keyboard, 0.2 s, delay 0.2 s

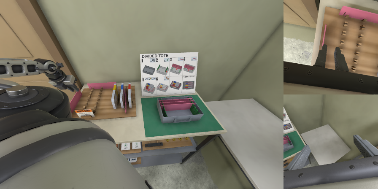R 470 -58 -52, 54 50 68, 84 -39 -38, 110. L -430 389 465, -2 93 36, 100 0 5, 20. Base. Head 42 43. Camera 502, 0 68 73, 100 0 0

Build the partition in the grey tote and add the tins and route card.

L> a2 f2 w1
